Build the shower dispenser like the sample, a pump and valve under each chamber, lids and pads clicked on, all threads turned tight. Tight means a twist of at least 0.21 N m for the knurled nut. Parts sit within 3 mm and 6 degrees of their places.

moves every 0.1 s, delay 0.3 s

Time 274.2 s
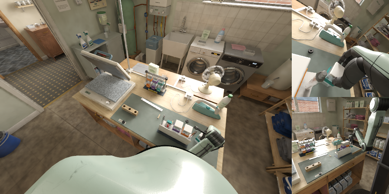C551 R613699315500600500578500562049t521518649i531587650m508586649r487552567e523667250

R499518500
R499519500
R498518500499500501500
R498512500
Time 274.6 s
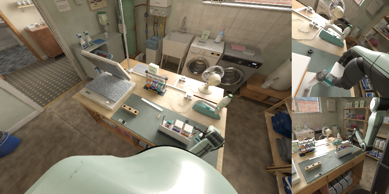C551 R614699316500600501578499562049t521518649i531587650m509586649r487552567e523667250

R498505500
R498499500
R498493500
R499490500
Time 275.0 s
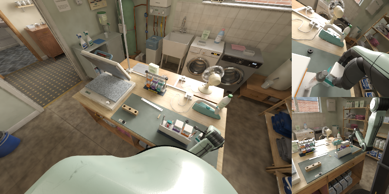C551 R613699315500600500579500562049t521518649i531586650m509586649r487552567e522667250

R500489500
R500494499
R501497500
hold
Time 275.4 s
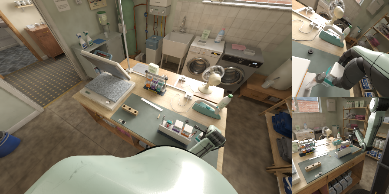C551 R612696315500600500578500562049t520518649i532586650m509586649r487552567e523667250

hold
R499499500
hold
hold
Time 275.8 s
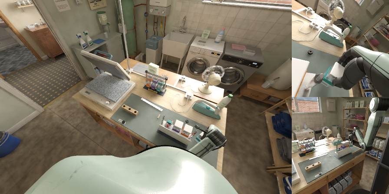C551 R612695315500600500578500562049t520518649i532586650m509586649r487552567e523667250

R499490504t504547486i497478494m498477492
R497479508500499500500t503541489i497481495m498480493
R495469512500498500500t503537491i498483496m498482494
R492465518500497500500t502534493i498485497m499483495
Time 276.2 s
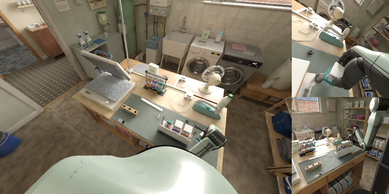C551 R612694316500600500578500562049t520518649i531586650m509586650r487552567e523667250

R488466529500495500500t502531494i498486497m499484495
R483472540500494500500t502530494m500485495
R476480547500492500500t502529494i499487497
R469487549501491500500t502528495m500486496
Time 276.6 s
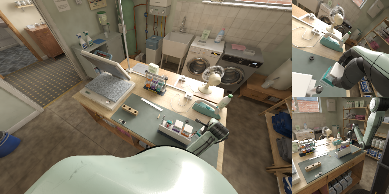C551 R609679324500600500575500566050t520518649i530587650m508586650r487552567e529665256

R462489545501490500500i499488498
R456489540501490500500t501527495
R450489532501490501500
R447490525501490501500
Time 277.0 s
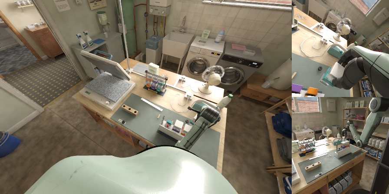C551 R595673344501600500566499575050t521517649i531587650m509586650r487552567e530663265

R448491518501491500500
R452493513501493500500
R459496509501494501500
R467499504500495501500
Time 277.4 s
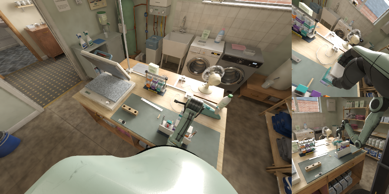C551 R573668356501600501554499584050t521517649i531587650m509586650r487552567e525663269

R478502493500497501500
R485502482
R485503474t501526496
R484503471
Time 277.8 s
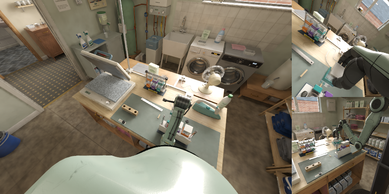C551 R558667357501600501548498587050t521517649i531587650m509586650r487552567e520664266

R485503472
R486502477i499489498m499487496
R490502483
R493502488
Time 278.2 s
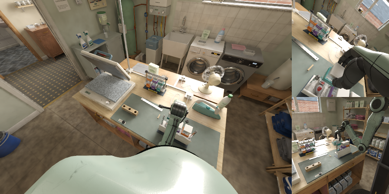C551 R552669347501600502548498588050t521517649i531587650m509586650r487552567e515667258

R496501494
R499500498
hold
hold
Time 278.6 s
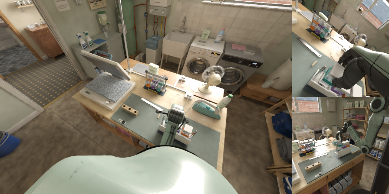C551 R548670340501600502548498588050t521517649i531587650m508586650r487552567e512668250

hold
hold
R499503500500499499500
R498508500500499497500
R498511500
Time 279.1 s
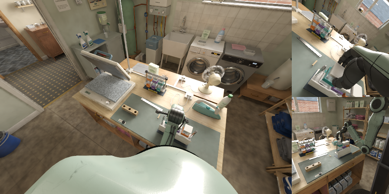C551 R548670340500600502548498588050t521517649i531587650m508586650r487552567e512668250

R499512500
R500513500501500500500
R500513499
R500510500
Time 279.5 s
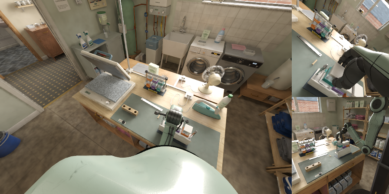C551 R547673340503600501547497588050t521517649i531587650m508586650r487552567e510668247

R500508500
R500507500
R500506500
R500504500
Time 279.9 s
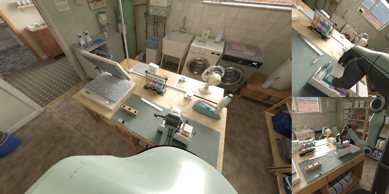C551 R547679340503600502547497588050t521517649i531587650m508586650r487552567e508668243

R500502500
R500501500
Rt500526495m500486495
hold
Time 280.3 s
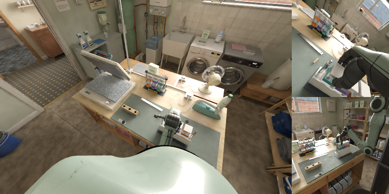C551 R547681340503600502547497588050t521517649i531587650m508586650r487552567e508668241

hold
R500500500t500513499i500494499m500493498
Rt500500501i499500500m499500500
Rt500499500i500501500
R500500500m500501500
Rt500500499i500501500m500501500
Ri500501500m500501500
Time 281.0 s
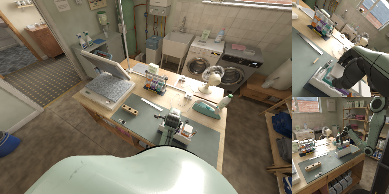C551 R547681340503600502547497588053t520515649i530587650m508587650r487552567e508668241

Rt500496500i500506500m500505500r500500501
R500499500t500494500i500510500m500513500r500498506
R500494500t499495500i500510500
R500488500t499499500m500507500r500499506
R500487500t499502500m500501500r500499506
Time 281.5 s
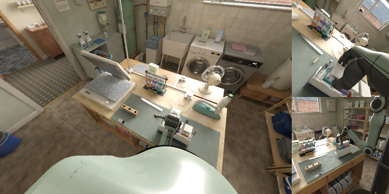C551 R547681340503600502547497588064t520511649i531594650m508594650r487551569e508668241

R500489500t500503500r500499506
R500494499
R500498500r500499502
hold
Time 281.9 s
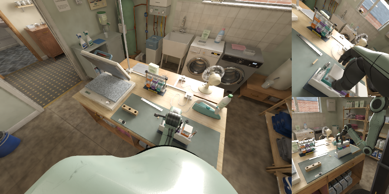C551 R547676340503600503547496588070t519511649i531600650m508600650r487549577e509668244

R500500500r500500501
hold
Rt500497501i499504501m500494498
Rt500490501i496512501m499478487
Rt500482500i493519499m499462467
Rt500480498i492519497m500462453
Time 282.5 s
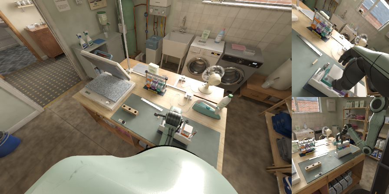C551 R547676340503600502547497588069t520512649i531600650m508600650r487549580e509668245

Rt500485498i493512497m498478458
Ri493508498m500491474
Ri497502499m501498490
Ri499500500m501499496
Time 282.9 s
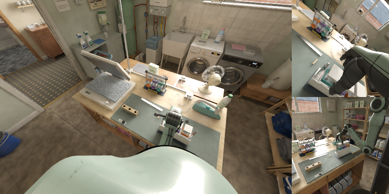C551 R547676340503600502547497588081t519489648i522623649m506554601r487549580e509668245

R499499501t500502500i499499500
R496495508t500505502i500498501
R493490517500501500500t500508501i500493501
R488489528t500510501i500491501
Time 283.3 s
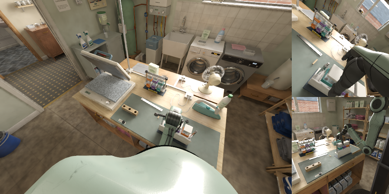C551 R547675340503600502547497588082t520487648i520624649m508552590r487549580e509668245

R485492536499502501500t500511500i500490500
R482504542499502501500t500510500i500490500
R480517545500502501500t500510500i500490500
R480529543500502500500t500509498i500490496
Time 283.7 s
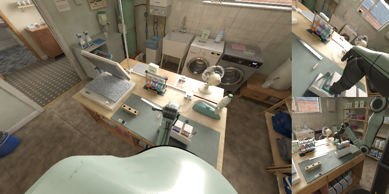C551 R542672351502600502549497587065t520499649i520613650m508552590r487549580e512667256

R482537541501502500500t500510492i500490490
R483541540501502501500t501511486i501490486
R483543540501502501500t502510482i502491485
R482542540501502500500t501505490i501496492
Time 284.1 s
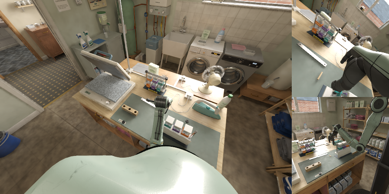C551 R534683370502600500552499585044t520512646i520598645m508552590r487549580e511665266

R482542539501502500500t501504494i501497496
R484539537501502501500t501506497i500499503m500500499r500500499
R485536534501502501500t500500499i500500499r500499500
R486534531t499498502i500500499r500499500
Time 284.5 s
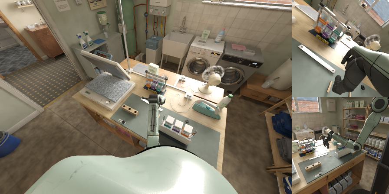C551 R526701388501600499555500584030t522522630i522590632m508552590r487549580e509662276

R488531529501501500500t500502502i501495497m500500498r500500498
R489529527501502500500t501510498i502490496m500500496r500500496
R490527523t500498499i500500499m500500499r500500499
R492524517t500499499i499502501m500500503r500500502
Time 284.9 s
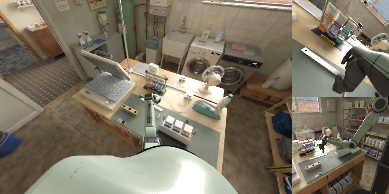C551 R520716402500600499557501582027t521524631i522588631m508552589r487548579e507656289

R496519511t500495500i499506502
R498514506501501501500
R499507502
hold
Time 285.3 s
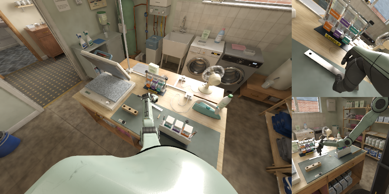C551 R516727410501600499558500582025t522526629i522587630m508552589r487548579e505649300

hold
hold
hold
R501505500
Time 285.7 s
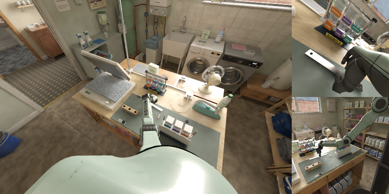C551 R516728411500600500559500581027t522524629i522588631m508552590r487548579e505648301

R501510500501499499500
R501512500
R500512500500500500500
R500512500
R500511500
